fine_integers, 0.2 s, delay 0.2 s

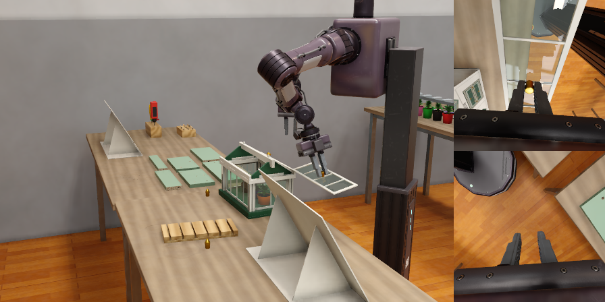R 415 -199 212, 0 0 -100, 97 24 0, 26. L 87 260 198, -36 3 -93, -61 -77 21, 14. Base. Camera -529 1904 732, 50 -83 -26, -86 -52 -1
41547,-19913,21212,19349,24735,-52,2604,8746,26023,19802,28080,-10307,-5403,1449,0,0,0

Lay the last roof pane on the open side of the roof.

41567,-19941,21183,19352,24737,-43,2604,14428,19641,25464,26715,-9978,-5899,55,-2,17,-3
